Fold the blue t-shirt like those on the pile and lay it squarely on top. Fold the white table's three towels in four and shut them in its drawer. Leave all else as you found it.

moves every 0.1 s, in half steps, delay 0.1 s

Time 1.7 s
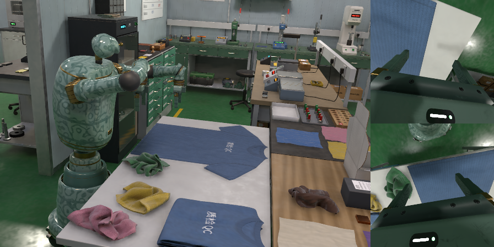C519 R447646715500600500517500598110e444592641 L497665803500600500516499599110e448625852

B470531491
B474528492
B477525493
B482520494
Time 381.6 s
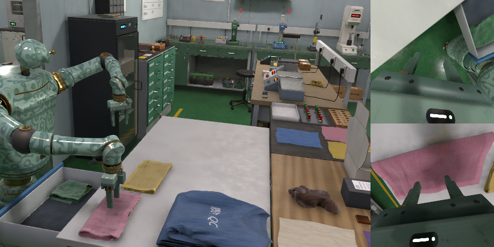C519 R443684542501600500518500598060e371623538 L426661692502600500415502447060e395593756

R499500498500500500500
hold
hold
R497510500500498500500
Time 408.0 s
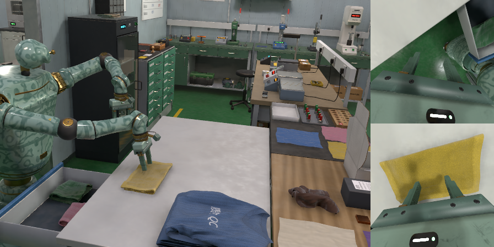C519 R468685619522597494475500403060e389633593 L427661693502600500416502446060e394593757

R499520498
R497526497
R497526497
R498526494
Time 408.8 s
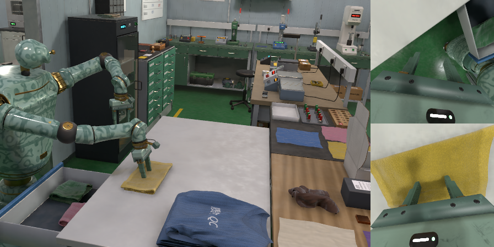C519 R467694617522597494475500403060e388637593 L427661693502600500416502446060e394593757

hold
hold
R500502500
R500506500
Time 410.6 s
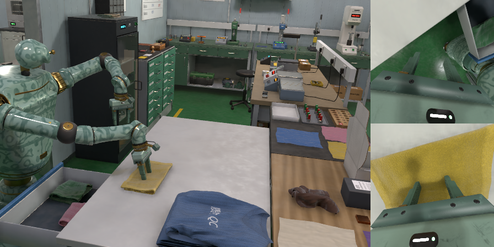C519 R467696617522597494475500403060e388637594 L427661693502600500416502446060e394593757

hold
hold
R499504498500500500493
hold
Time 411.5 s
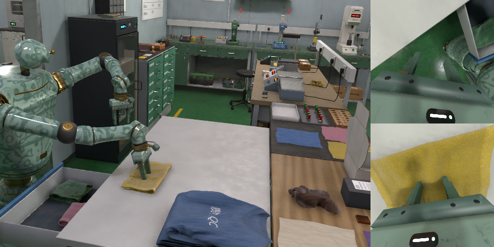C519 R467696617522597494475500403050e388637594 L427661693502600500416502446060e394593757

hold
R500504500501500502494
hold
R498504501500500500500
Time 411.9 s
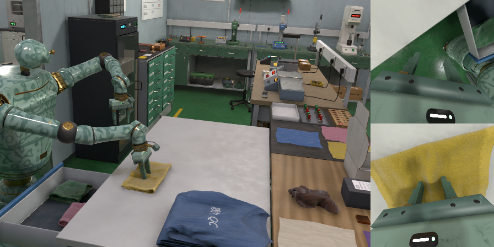C519 R467696617522597494475500403044e388637594 L427661693502600500416502446060e394593757

hold
R499504498500500500496
hold
hold
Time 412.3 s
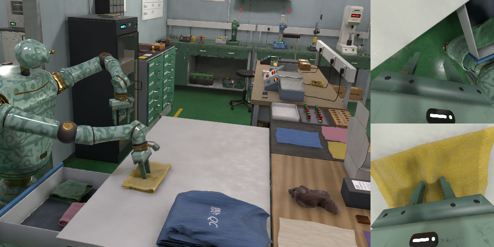C519 R467696617522597494475500403040e388637594 L427661693502600500416502446060e394593757

hold
R498504501500500500494
hold
hold
hold
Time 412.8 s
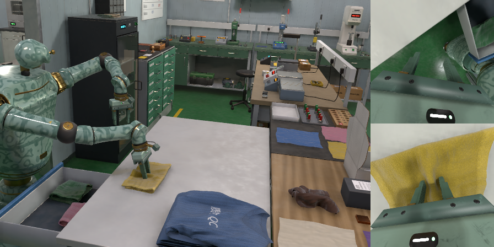C519 R467696617522597494475500403034e388637594 L427661693502600500416502446060e394593757

R500504500500500500495
hold
hold
hold
R497504500500500500495
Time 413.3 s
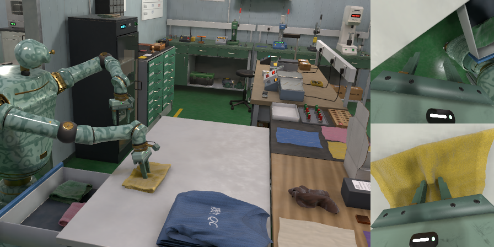C519 R467696618522597494475500403029e388637595 L427661693502600500416502446060e394593757

hold
hold
hold
R500504500501500502495
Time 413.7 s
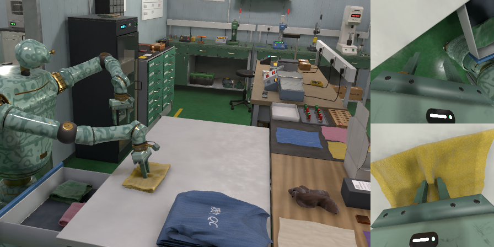C519 R467696618522597494475500403025e388637594 L427661693502600500416502446060e394593757

hold
hold
hold
R499502498500500500494
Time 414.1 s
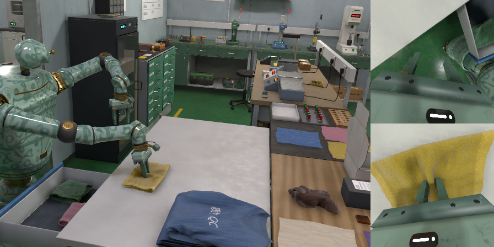C519 R467696618522598494475500403021e388637595 L427661693502600500416502446060e394593757

hold
hold
hold
R498504501500502500492
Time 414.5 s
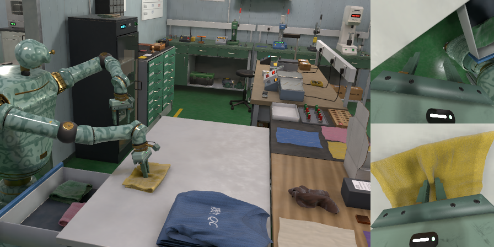C519 R467696618522597495476500403016e388637595 L427661693502600500416502446060e394593757

R500504500500502500492
R499502498500500500494
R499502498500500500494
R499504498500500500495
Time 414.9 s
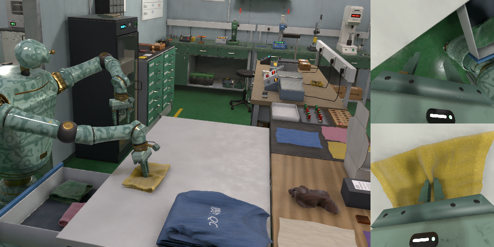C519 R467696617522597494475500403010e388637595 L427661693502600500416502446060e394593757

R498502501500500500495
R498502501500500500495
hold
R499504498
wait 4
R499496498
R499488498
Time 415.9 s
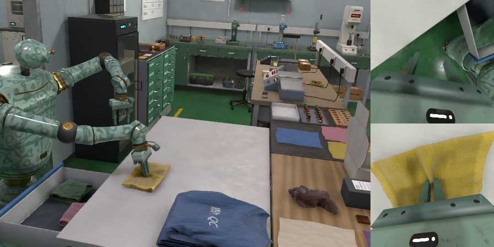C519 R467696618522597495475500403009e388637594 L427661693502600500416502446060e394593757

R497478500
R498466501
R498458501
R497454500
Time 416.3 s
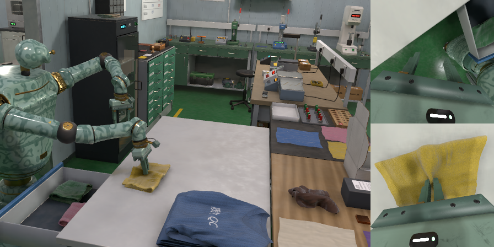C519 R467690617522597494475500403008e389636592 L427661693502600500416502446060e394593757

R497452500
R497452500
R493452498
R489454496500500503500
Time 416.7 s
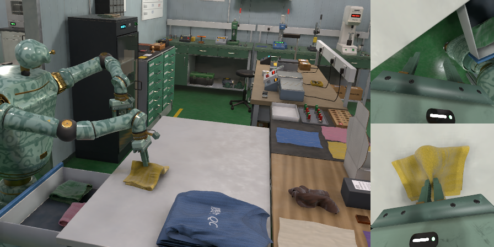C519 R466680618522597494475500403008e389633590 L427661693502600500416502446060e394593757

R486454496501498504500
R486452496501498504500
R486454496501498504500
R486454496501498507500e504472492
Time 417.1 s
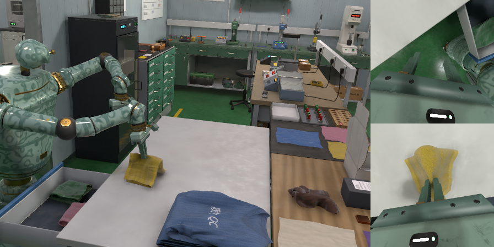C519 R464672617520598495476500403008e390630587 L427661693502600500416502446060e394593757

R486454496
R486454496501500504500
R487458498501500504500
R487464498501500504500
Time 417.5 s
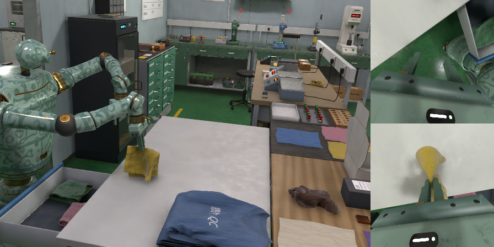C519 R461662616516599496477500403008e390626585 L427661693502600500416502446060e394593757

R490472498501498504500
R493480498
hold
hold
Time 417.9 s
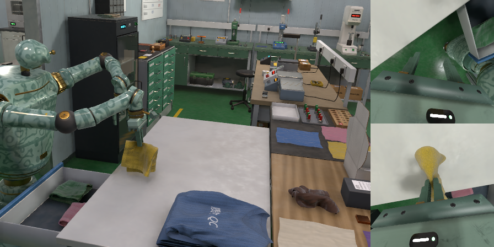C519 R460657616514599497478500402008e391622585 L427661693502600500416502446060e394593757

hold
hold
hold
hold
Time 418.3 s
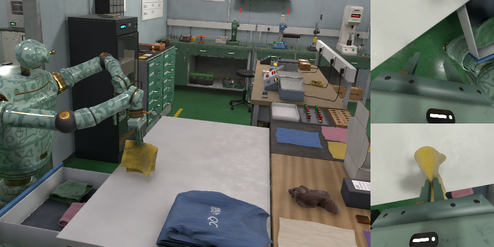C519 R460657616514599497478500402008e391622585 L427661693502600500416502446060e394593757

hold
hold
hold
hold
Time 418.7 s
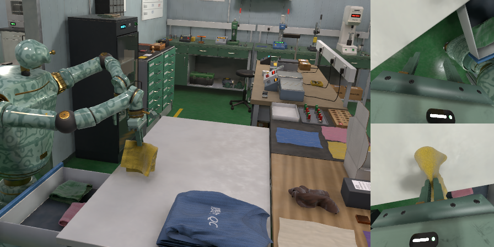C519 R460657616514599497478500402008e391622585 L427661693502600500416502446060e394593757

hold
R499498498
R492496494
R483496486
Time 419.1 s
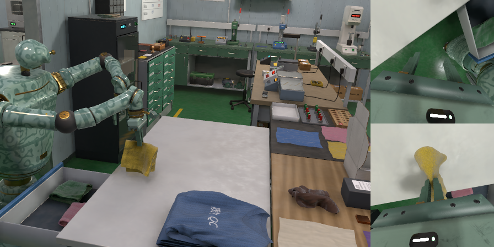C519 R460657616514599497478500402008e391622585 L427661693502600500416502446060e394593757

R471496478500500497500
R461496470500500497500
R453496463500500497500
R448494460499500498500
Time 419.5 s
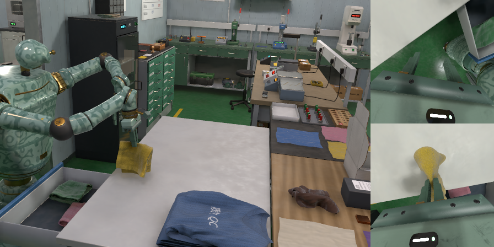C519 R453657611516599497478500402008e389626575 L427661693502600500416502446060e394593757

R444494458499500498500
R443494457500498497500
R444494456500498497500
R444496456499500498500
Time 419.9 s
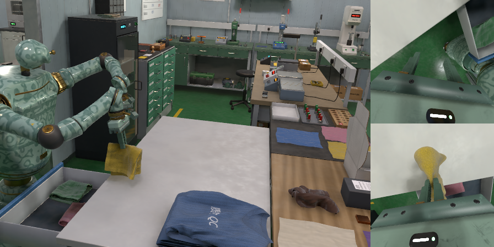C519 R442656602519598496479501402008e384628560 L427661693502600500416502446060e394593757

R445494457499500498500
R444494458499500496500
R444496458
R444498456499500498500
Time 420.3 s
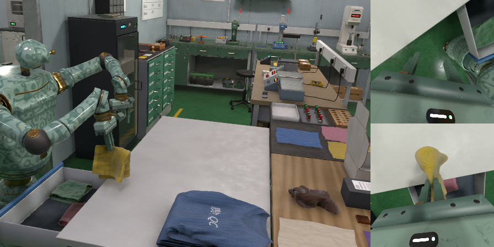C519 R430655594522597495479500402008e377628546 L427661693502600500416502446060e394593757

R446500454497500500500
R447500453
R447502453497500503500
R447502453496500501500e453502456
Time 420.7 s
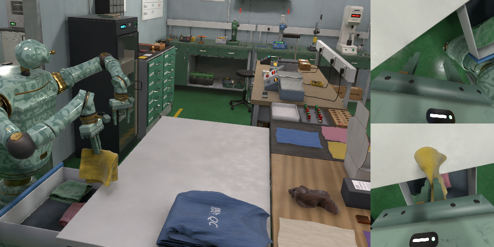C519 R419655584523597494479499402008e368627535 L427661693502600500416502446060e394593757

R447502453
R449502452497500500500
R446502451496500501500
R447502453
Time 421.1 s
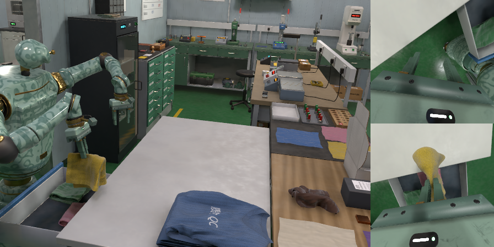C519 R408656574523597492479497402008e357628526 L427661693502600500416502446060e394593757

R447502453496500501500
R447502453
R453502456
R459502464497500500500
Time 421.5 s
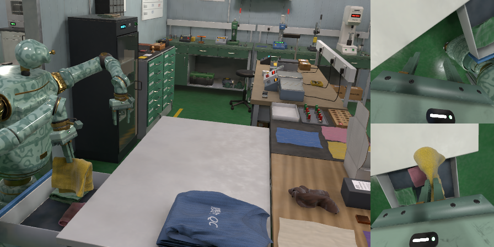C519 R397656565523597490479495402008e344626518 L427661693502600500416502446060e394593757

R470502473
R479500481
R488500489498500501500
hold
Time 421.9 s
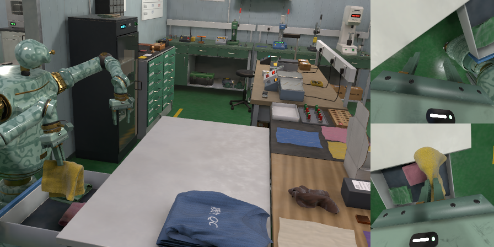C519 R391657560523597489479493402008e334626515 L427661693502600500416502446060e394593757

hold
hold
hold
hold
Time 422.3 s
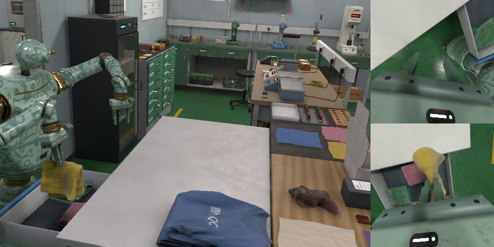C519 R391657560522597488480493402008e333626514 L427661693502600500416502446060e394593757

hold
L500498500
L500494500
R500500500e497500503 L498488501e498498501
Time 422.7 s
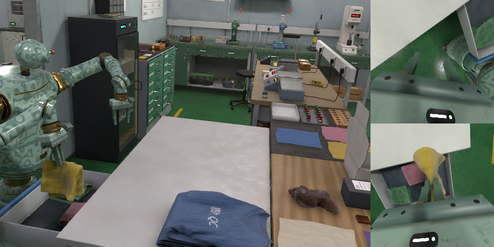C519 R391657560522597488480493402008e333626514 L427661693502600500416502446060e394593757

Re493498504 L498480501e500496503
R498500501e491492505 L497474500e498490501
Re488490505 L497472500e497486500
Re487486506 L498466501e496480501
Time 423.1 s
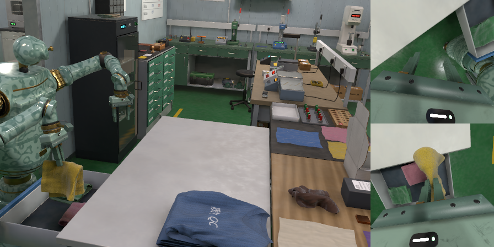C519 R391657560522597488480493402008e332625515 L427656693502600500416502446060e394592757

Re487484506 L500462500e494474500
Re485484507 L498460501e493470498
Re485482507 L500458500e493468498
Re484480509 L500454500e493466498
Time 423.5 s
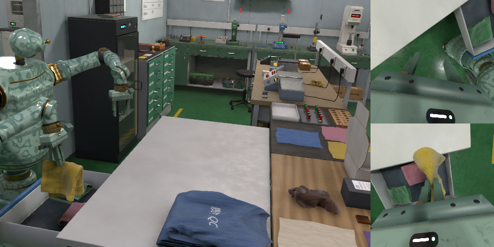C519 R391657560522597488480493402008e330622517 L427648693502600500416502446060e393587757

Re484480509 L497456500e493466498
Re484480509 L499458498e493464498
Re485480507 L500460500e495468497
Re488480507 L500462500e496472498
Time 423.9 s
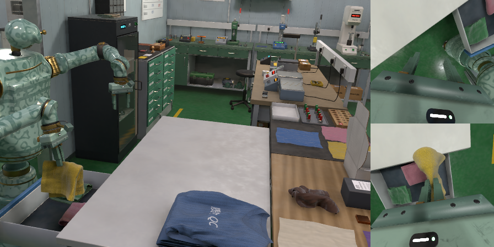C519 R391657560522597488480493402008e327617518 L427639693502600500416502446060e391579756

Re490482506 L500466500e496474498
Re491486505 L500472500e496478498
R497498500e493488504 L498478501e497484500
Re494490502 L500482500e497490500
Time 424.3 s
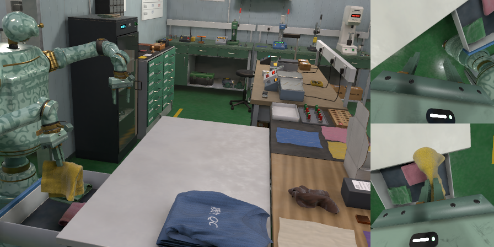C519 R391657560522597488480493402008e324614520 L427633693502600500416502446060e391574756

R498496501 L500488500e500496500
Le502502499
R500498500
hold
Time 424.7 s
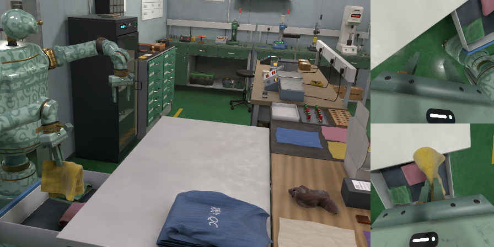C519 R391657560522597488480493402008e324612520 L427631693502600500416502446060e391573756

hold
L498498501
hold
hold
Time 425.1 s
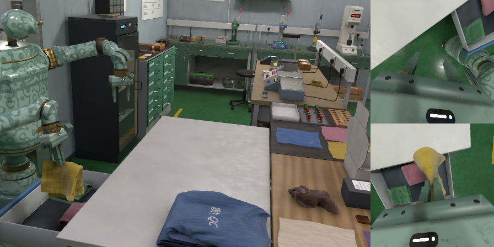C519 R391657560522597488480493402008e324612520 L427631693502600500416502446060e391573756

hold
hold
hold
hold
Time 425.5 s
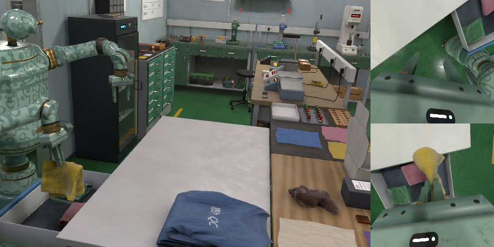C519 R391657560522597488480493402008e324612520 L427631693502600500416502446060e390573756

hold
hold
hold
hold
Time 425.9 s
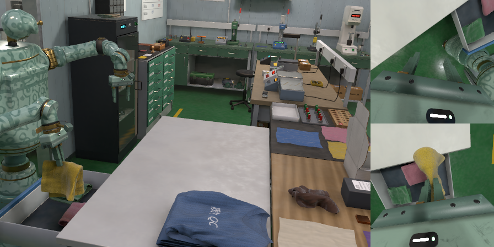C519 R391657560522597488480493402008e324612520 L427631693502600500416502446060e390573756

R494504500
R489512496
R482522494497500500500
R476530494494500500500
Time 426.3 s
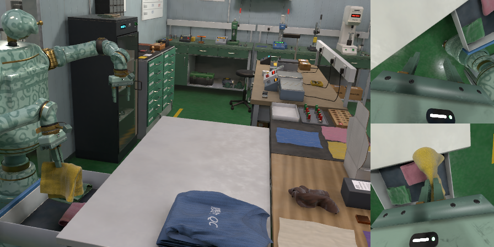C519 R390659559522597488480493402008e322612520 L427631693502600500416502446060e390573756

R471538490493500501500
R468542490493502501500
R465544490494502500500
R465544490494500500500
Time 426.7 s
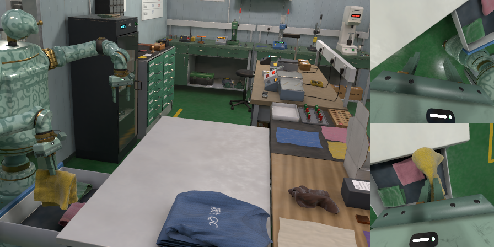C519 R384667557522596483479488403008e318614520 L427631693502600500416502446060e390573756

R467544489493500501500
R465542490492500499500
R462540493
R459538495494500500500
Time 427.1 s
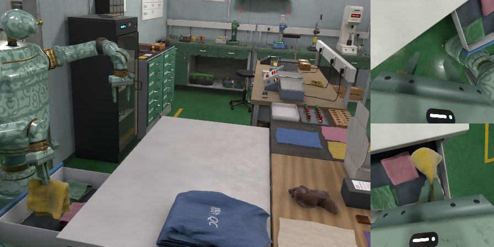C519 R377677555522595479479484404008e312615519 L427631693502600500416502446060e390573756

R458536496496500501500
R455534496496500501500
R455534499496500501500
R455534499496502501500
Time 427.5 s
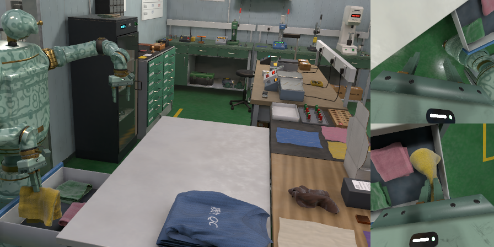C519 R368684555522595476479481404008e306615519 L427631693502600500416502446060e390573756

R456534498494502502500
R458536496494500502500
R466536497496500501500
R475534498494500500500
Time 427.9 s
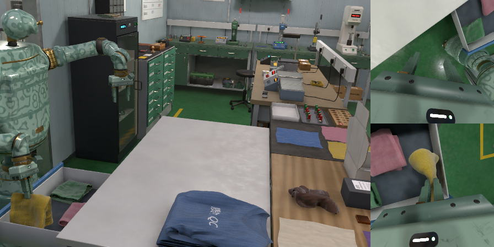C519 R359692554521594473479477405008e302616519 L427631693502600500416502446060e390573756

R483528499496500501500
R489520499496500501500
R494510500
R497502500
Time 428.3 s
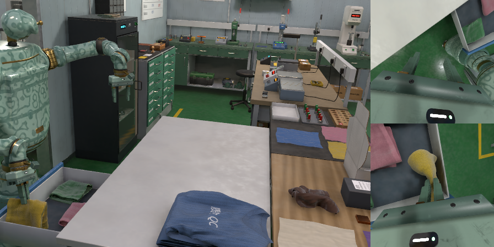C519 R356697554520593470479474406008e301618520 L427631693502600500416502446060e390573756

hold
hold
hold
hold
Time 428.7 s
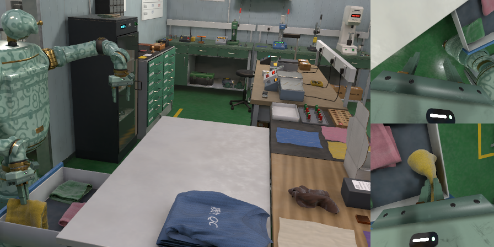C519 R356697554520593470479474406008e301618520 L427631693502600500416502446060e390573756

hold
hold
hold
hold
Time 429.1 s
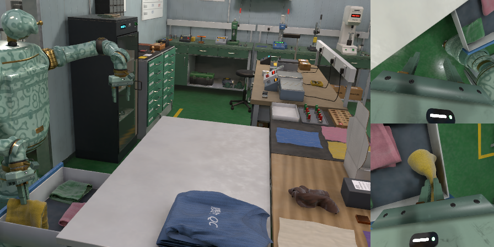C519 R356697554520593470479474406008e301618520 L427631693502600500416502446060e390573756

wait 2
R498504501
R500510503497500500500
R501518507496500501500
R502524512494502500500
